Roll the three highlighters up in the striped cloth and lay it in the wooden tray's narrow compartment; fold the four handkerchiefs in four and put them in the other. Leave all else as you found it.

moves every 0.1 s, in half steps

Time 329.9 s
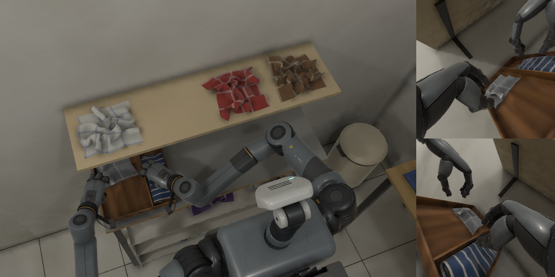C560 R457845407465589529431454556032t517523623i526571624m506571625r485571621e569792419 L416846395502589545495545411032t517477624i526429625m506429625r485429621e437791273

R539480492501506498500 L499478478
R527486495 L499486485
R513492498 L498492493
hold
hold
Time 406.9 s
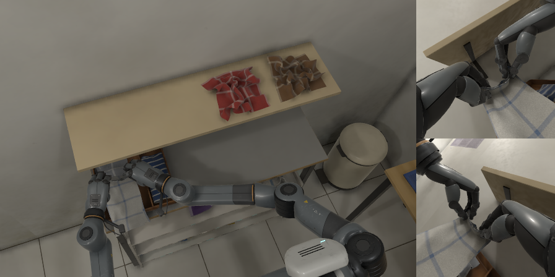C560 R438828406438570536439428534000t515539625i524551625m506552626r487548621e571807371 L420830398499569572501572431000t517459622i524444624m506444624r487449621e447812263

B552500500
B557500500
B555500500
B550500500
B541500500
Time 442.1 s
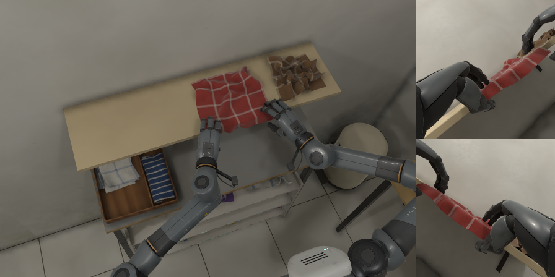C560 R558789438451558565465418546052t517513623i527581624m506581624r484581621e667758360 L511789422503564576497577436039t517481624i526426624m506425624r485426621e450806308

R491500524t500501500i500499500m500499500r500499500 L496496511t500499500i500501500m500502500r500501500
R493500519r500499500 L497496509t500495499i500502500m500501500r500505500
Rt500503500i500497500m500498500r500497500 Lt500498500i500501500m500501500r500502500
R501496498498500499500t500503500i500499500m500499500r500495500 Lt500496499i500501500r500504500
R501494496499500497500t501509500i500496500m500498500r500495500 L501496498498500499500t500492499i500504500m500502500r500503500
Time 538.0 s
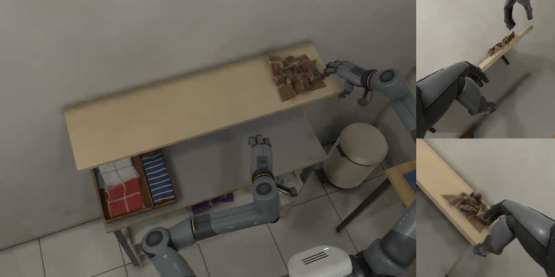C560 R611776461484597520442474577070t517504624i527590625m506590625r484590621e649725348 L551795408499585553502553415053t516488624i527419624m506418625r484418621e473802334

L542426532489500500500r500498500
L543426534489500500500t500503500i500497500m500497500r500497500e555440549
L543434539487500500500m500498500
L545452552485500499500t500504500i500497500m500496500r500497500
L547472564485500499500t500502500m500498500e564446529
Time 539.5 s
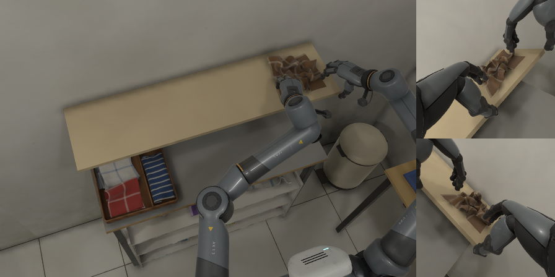C560 R611776461484597520442474577070t517504624i527590625m506590625r484590621e649725348 L573776447500597526502526403070t517496624i527411625m506410625r484410621e511767351

R499504497 L499504502
R499510496 L499508502
R498514495e518510498 L499512502500498500500
R494518494e522512499 L499516502
R494522494e517512500 L499518502
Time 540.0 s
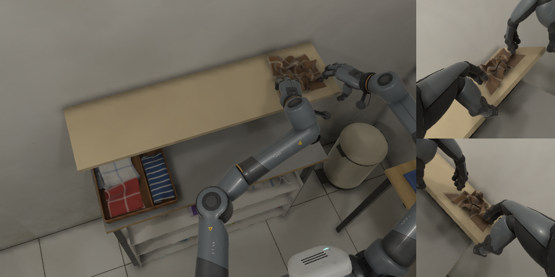C560 R611779460484597520442474577070t517504624i527590625m506590625r484590621e652727348 L573779447499596526503526404070t517497624i527411625m506410625r484410621e511768352

R496522494501498498500e513512500 L499520502
R495520496e512512502 L497520503
R496520501 L497518503
R495516509 L497516503
R495512515 L498516506
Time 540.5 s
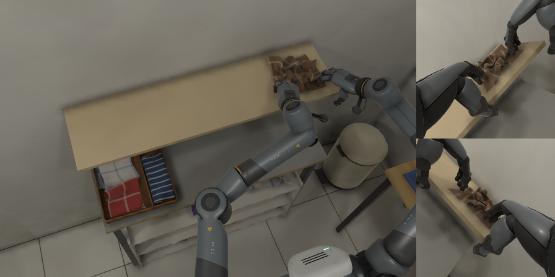C560 R610785460485597520441474576070t517504624i527590625m506590625r484590621e654729349 L572784448499596526502526404070t517497624i527411625m506410625r484410621e510771352

R495506515 L499512504
R496502511e501510509 L499506502
Re505508504
hold
hold
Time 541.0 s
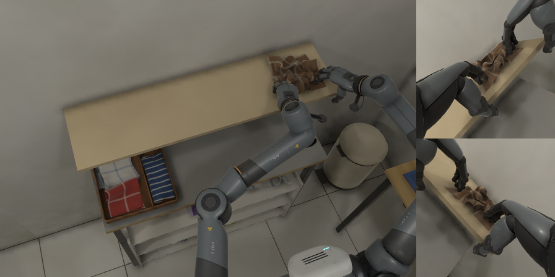C560 R609786463485597520441474576070t517504624i527590625m506590625r484590621e653731352 L572786449499596526502526404070t517497624i527411625m506410625r484410621e510771352

L498500499
hold
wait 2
R498498499
hold
hold
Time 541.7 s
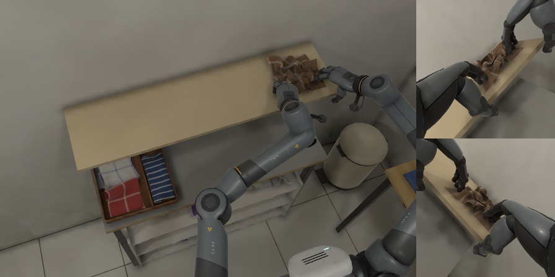C560 R608785463485597520441474576070t517504624i527590625m506590625r484590621e653731352 L572786449499596526502526404070t517497624i527411625m506410625r484410621e510771352

hold
L500500500
R500502500
L500502500
R501502498
R501502498 L500502500
R500504500 L501502498
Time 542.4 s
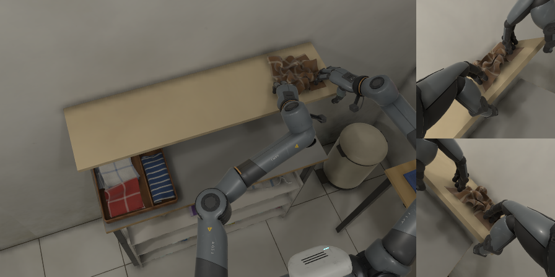C560 R609786463485597520441474576070t517504624i527590625m506590625r484590621e653731352 L572786449499596526502526404070t517497624i527411625m506410625r484410621e510772352

L501504498
R500502500
R499502497 L498502499
R499504496 L497502497
R502502494 L494502492
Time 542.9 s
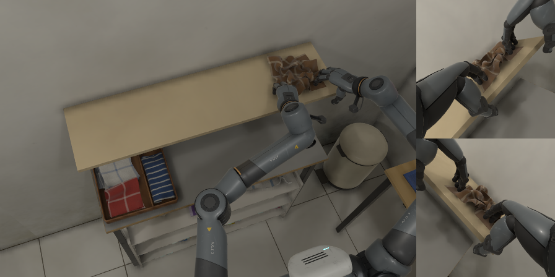C560 R608787463485597521441474576070t517504624i527590625m506590624r484590621e654731351 L572787449499596526502526404070t517497624i527411625m506410625r484410621e509772352

R503504491 L493502489498500499500
R503504491 L493502489
R504504489 L491502488
R504502489500500500500m500498500 L492504487m500501500
R503504491 L492504487
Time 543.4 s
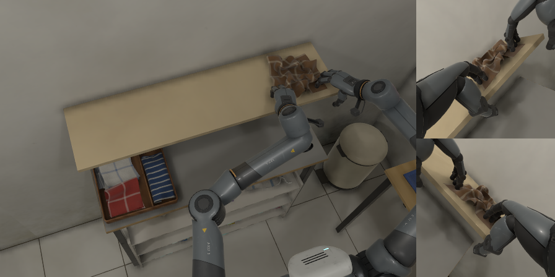C560 R610787460484596521441474576071t517504624i528590625m506591624r484590621e656731349 L570787445500597526502526404070t517497624i527411625m506409625r484410621e505774351

R501504490m500497500 L493504489m500502500
R501504490 L493502491m500503500
R503504491i500499500 L491502488
R503504491 L491504488m500503500
R504504489m500497501 L493504489m500503500
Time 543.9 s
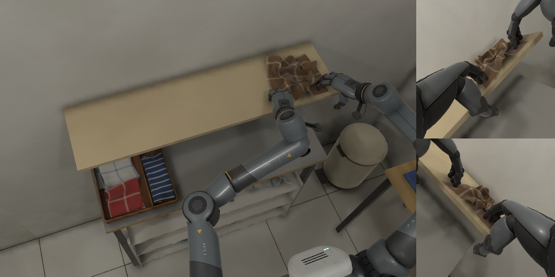C560 R610787457484596522441473576070t517504624i528590625m506591624r484590621e658731347 L568787442500596526503526404070t517497624i527411625m506409625r484410621e501776351

R504504489 L493504489t500499500
R503504491m500496501 L493502489
R503504491 L491502488m500504500
R503504491m500495500 L491504488
R503504491 L493504489
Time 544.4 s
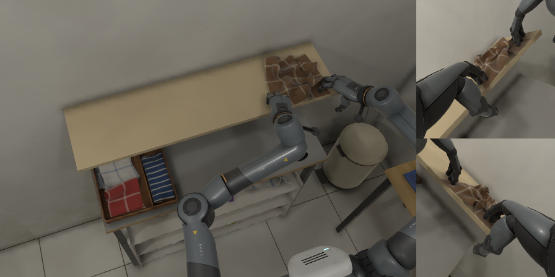C560 R611787455484596522441473576070t517504624i527590625m506591625r484590621e661731344 L566787439500596527503527404069t517496624i527411625m506410624r484410621e498777350

R503504491 L493502489
R505506491 L493502489
R504504489 L491502488
R504504489 L491504488
R503504491 L493502489
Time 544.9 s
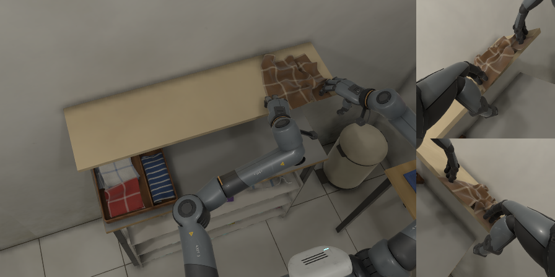C560 R612787452484596522441473576070t517504624i527590625m506590625r484590621e662731342 L564787435500596527503527404069t517496624i527411625m506411624r484410621e494779350

R502504494 L496502492
R501504496m500497499 L497502497
Lm500501500
Lm500501501
hold
hold
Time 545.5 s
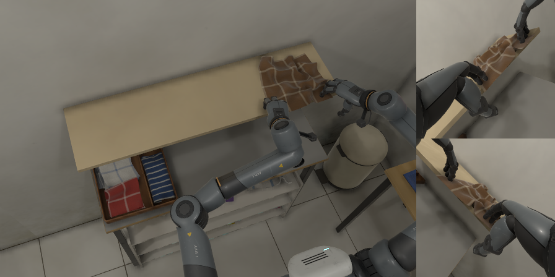C560 R613787451484596522441473576069t517504624i527590625m506589624r484590621e663731341 L563787434500596526503526404069t517496624i527411625m506411625r484410621e493779349

R502500501501500503500t500501500i500499500m500499501r500499500 L499502502504504501500i500501500r500501500
R502498501506500506500t500502500i500498500m500497501r500498500 L499500502510506501500t500497500i500503500m500502500r500503500
R499500502511502510500t500503500i500499500m500499500r501494500 L499500502516504502500t500495500i500504500r501507500
R499502502516500514500t500509500i500496500m500498500 L501502503523504500500t500498500m500502499r500502500
R499504504518500515500t500504500i500496500m500497500r500497500 L502504505525502501500t500498500i500502500r500504500
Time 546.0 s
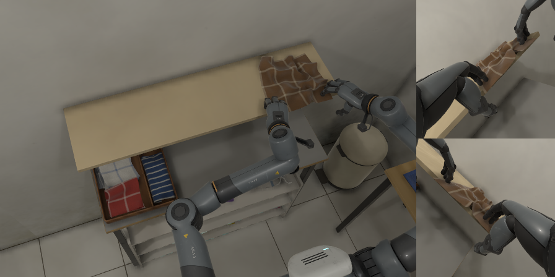C560 R613787452476592531444460573061t517509624i527587625m506587624r484584621e670738339 L563787435500591540499540409062t517493624i527414624m506414625r484415621e490782348

R494506504518500515500t500504500i500497500m500498500r500496500 L502508507523500500500t500492500i500505500m500503500r500505500
R492504506519498513500m500498500r500498500 L501506509522500499500t500496500i500503500m500503500r500503500
R489502507517498512500t500504500i500495500m500495500r500496500 L499506508520500498500t500495500i500504500m500502500r500503500
R491496507516500510500 L500504506517500500500t500499500m500502500
R494502504512500508500i500495500m500496500 L501504504515500499500t500498500i500502500m500501500
